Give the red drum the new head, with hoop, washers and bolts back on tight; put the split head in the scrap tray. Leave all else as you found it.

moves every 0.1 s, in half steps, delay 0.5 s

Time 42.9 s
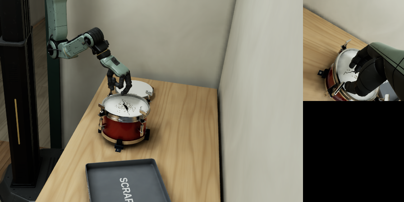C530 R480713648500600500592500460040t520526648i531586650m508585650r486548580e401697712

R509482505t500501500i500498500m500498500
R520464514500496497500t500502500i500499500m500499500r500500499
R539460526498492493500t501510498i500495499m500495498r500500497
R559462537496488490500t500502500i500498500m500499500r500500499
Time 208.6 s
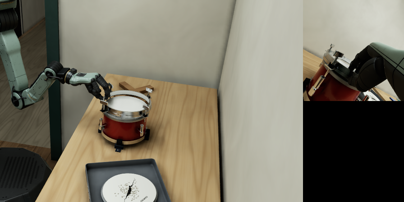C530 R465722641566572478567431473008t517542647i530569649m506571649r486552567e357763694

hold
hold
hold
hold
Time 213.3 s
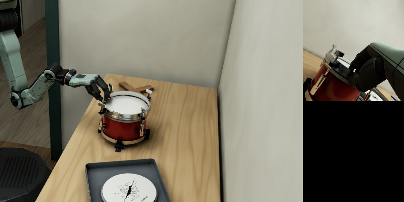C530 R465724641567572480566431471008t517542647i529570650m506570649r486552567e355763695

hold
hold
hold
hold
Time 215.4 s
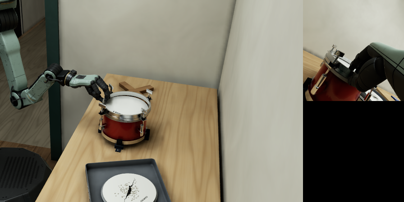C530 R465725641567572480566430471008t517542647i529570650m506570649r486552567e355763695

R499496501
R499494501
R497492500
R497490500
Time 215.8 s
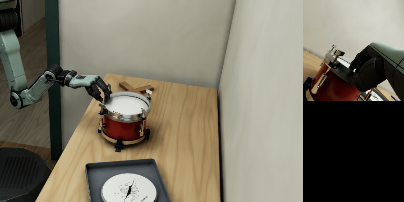C530 R465725642567571480566430471008t517542647i530569649m506570649r486552567e354764696

hold
R499494501497502497500
hold
hold
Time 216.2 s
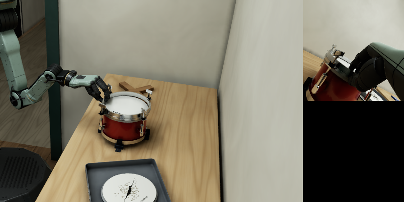C530 R465725642567572480566431471008t517542648i530569649m506570649r486552567e354763695

R497494500
hold
hold
hold
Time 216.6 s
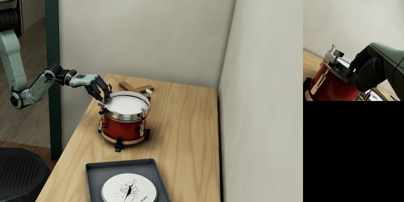C530 R465724642566572479566431471008t517542648i530569649m506570649r486552567e355763695

hold
hold
R499498501
R497500500
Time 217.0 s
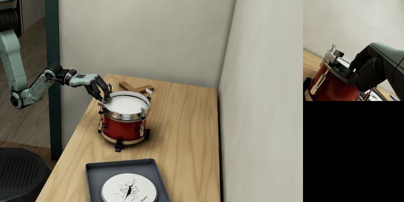C530 R465724641566572479566431471008t517542648i530569649m506570649r486552567e355763695

R497500500
R497500500
R499500501
R499500501
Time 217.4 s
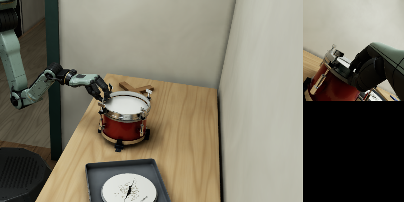C530 R465724641566572479566431471008t517542648i530569649m506570649r486552567e355763695

R499500501
R499500501
hold
R497498500
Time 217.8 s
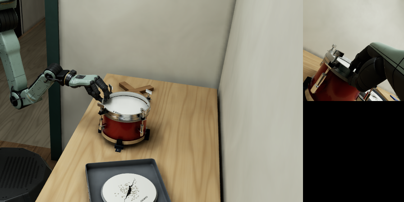C530 R464725641566572479566431471008t517542648i530569649m506570649r486552567e354763695

hold
R499498501500500497500
hold
hold
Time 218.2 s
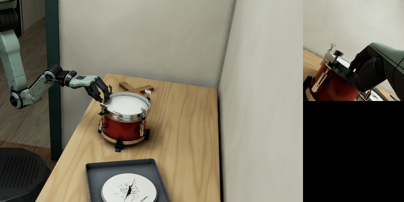C530 R465726641566572479566431471008t517542648i530569649m506570649r486552567e354764696

hold
hold
R499496499
hold
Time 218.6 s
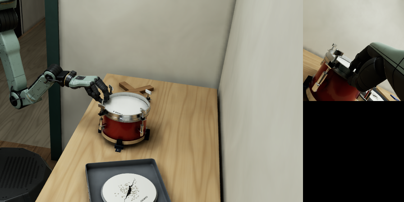C530 R464726641566572479566431470008t517542648i530569649m506569649r486552567e354764696

R499498499
R500498500
R500496500499500499500
R500496500500500500500
R500496500500502500500
R501498501500502500500
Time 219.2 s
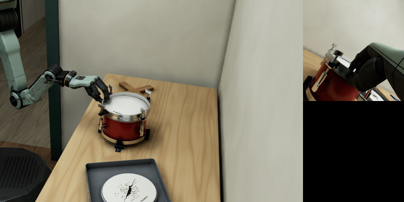C530 R464726641566572479566431470008t518542648i530569649m506569649r486552567e354764696

hold
R499500501
R499502501
hold
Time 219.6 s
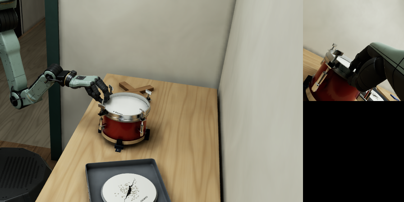C530 R465726641565573479567432470008t518542648i530569649m506569649r486552567e355763695

hold
R499496501
hold
hold
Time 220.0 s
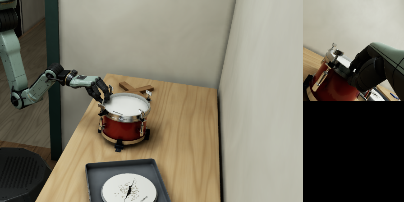C530 R465726641564574479567433469008t517542648i529569649m506569649r486552567e355763695

R500498500
R499496501
hold
hold
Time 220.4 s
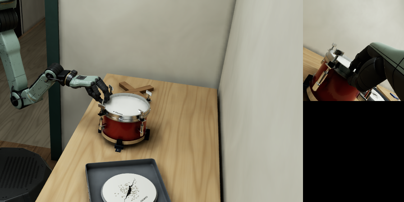C530 R465726641564574479567433469008t517542648i529569649m506569649r486552567e355763695

hold
R500500500500500500500t503518494i498487495m501488494
Rt501505499i499496499m501496499
Rt500499500i500501500m499500500
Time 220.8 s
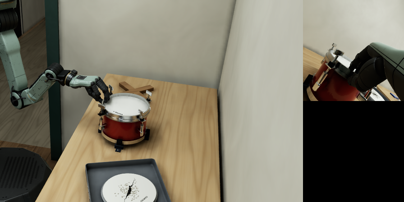C530 R465726641564574479567433469008t517542648i529569649m506569649r486552567e355763695

Rm499501500
Rt500500499i500500499
Rt500500499i500501499m500501499
Rt500498500i500503500m500503499
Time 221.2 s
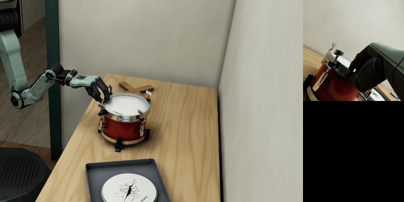C530 R465726641563574479568433469008t517542648i529569649m506569649r486552567e356763695

Rt501495500i500507500m501507499r500498504
Rt502494501i501508501m501508500r500497507
Rt502496501i501505501m502505501r500498509
Rr500499507
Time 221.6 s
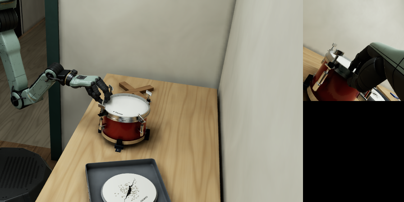C530 R465726642564574479568433469013t517539648i529571649m506571650r486552567e355763695

Rr500500506
hold
hold
hold
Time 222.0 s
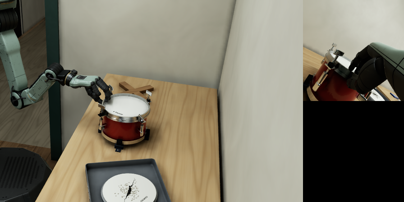C530 R465726642564574479567433469023t518535648i530577649m506577649r486550570e355763695

hold
hold
hold
R486488503t500498500i500502500m500502500
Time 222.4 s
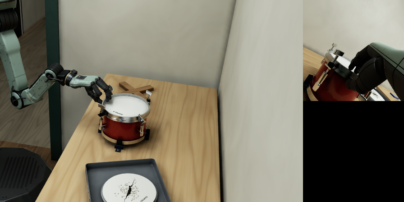C530 R465726642564574479567433469027t519533649i530579650m508579650r486549579e355763695

R472474503501500501500t500495500i500506500m500505500
R457468492503500508500t500494500i500507500m500506500
R449468481506500517500i500505500
R456480474508500521500
R467492468508500521500
R472502468506500520500
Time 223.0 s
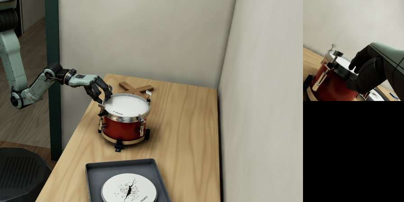C530 R463724642564574479568433469029t519532649i530580650m508580650r486549579e355763695

R472508468506502520500
R471526467508502521500
R470542465509500522500
R475542471506500520500
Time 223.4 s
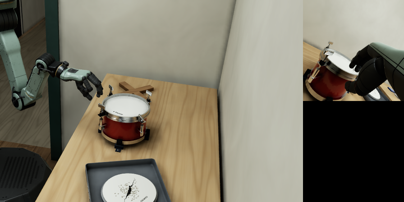C530 R452719638555582482575443466039t519527649i530586650m508586650r486549579e359761688

R483530481502500513500
R491516492
R497506500501500501500
hold
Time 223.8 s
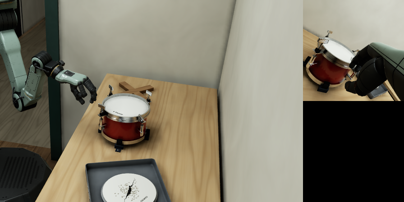C530 R445724631542590487582456463039t519527649i531586650m508586650r486549579e363758680

hold
R500498500
R500494500
R500486500e500486500
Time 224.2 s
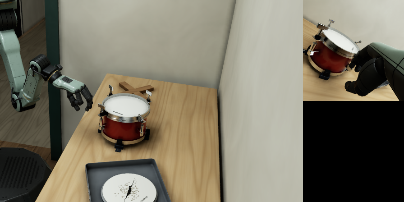C530 R442730627535593489585464462039t519527649i531586650m508586650r486549579e362757678

R500476500e499474501
R500468500e499466501
R500462500e500462500
R500454500e503456497
R500448500e506454494
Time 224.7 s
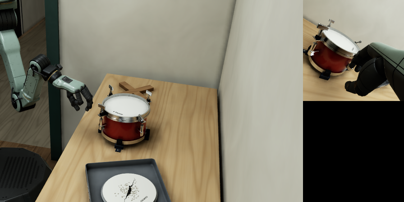C530 R442729627535593489585464462039t519527649i531586650m508586650r486549579e362757678

R500450500e504456496
R500456500e501458499
R500460500e500460500
R500460500e500460500
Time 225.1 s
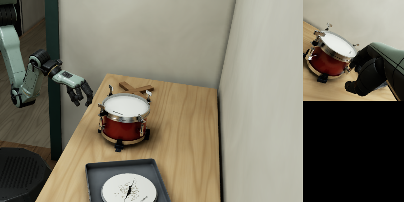C530 R442722627535593489585464462039t519527649i531586650m508586650r486549579e362750678

R500462500e499460501
R500460500e499460501
R500460500e499460501
R500458500e500458500
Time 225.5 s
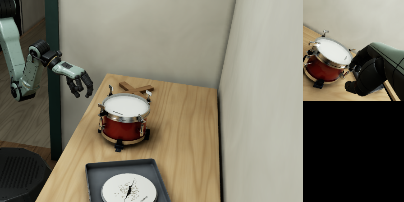C530 R442712627535593489585464462039t519527649i531586650m508586650r486549579e363740677

R499458501e500458500
R499460501e500460500
R500462500e499462501
R500460500e500460500
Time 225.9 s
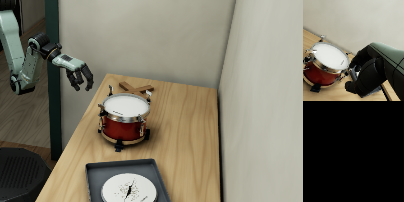C530 R442703627535593489585464462039t519527649i531586650m508586650r486549579e363731677

R500458500e500458500
R500458500e501458501
R500458500e501458501
R500460500e500460503
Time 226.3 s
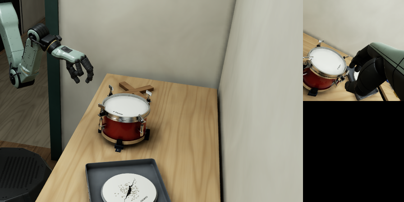C530 R442694627535593489585464462039t519527649i531586650m508586650r486549579e363722677

R500458500e500458500
R500458500e500458500
R500458500e501458501
R500462500e500460503
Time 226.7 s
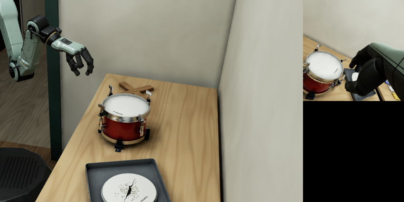C530 R442685627535593489585464462039t519527649i531586650m508586650r486549579e363713677

R500466500e497464506
R500474500e495468509
R500484500e496480507
hold
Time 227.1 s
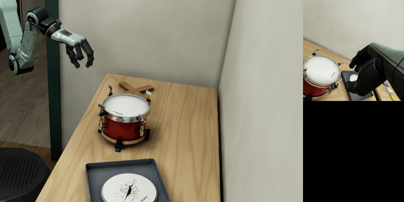C530 R442675627535593489585464462039t519527649i530586650m508586650r486549579e363704677

hold
hold
hold
hold
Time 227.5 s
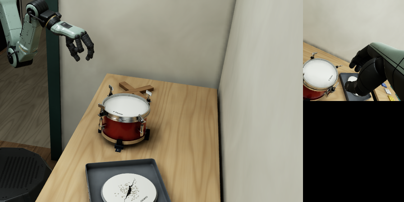C530 R442668627535593489585464462039t519527649i531586650m508586650r486549579e362696678

B504500500
B514500500
B528500500
B540500500
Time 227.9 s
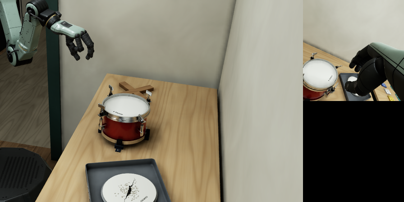C530 R442667627535593489585464462039t519527649i531586650m508586650r486549579e362695678

R511504503 B546500499
B546500499
B540500500
B530500500
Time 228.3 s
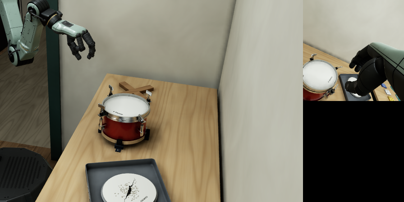C530 R445667627535593489585463462039t519527649i531586650m508586650r486549579e364695678

B516500500
hold
hold
hold
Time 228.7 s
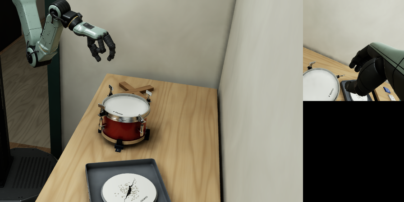C530 R466668629534593489585464462039t519527649i531586650m508586650r486549579e383695680

hold
hold
R496516490502500507500
R481532479505500513500
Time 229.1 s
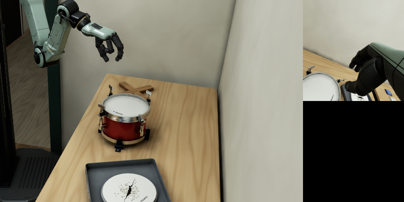C530 R472667629534593489585464462039t519527649i531586650m508586650r486549579e392695680

R470548468506500520500
R467558463508500524500
R472554465506502522500
R478544471506502520500
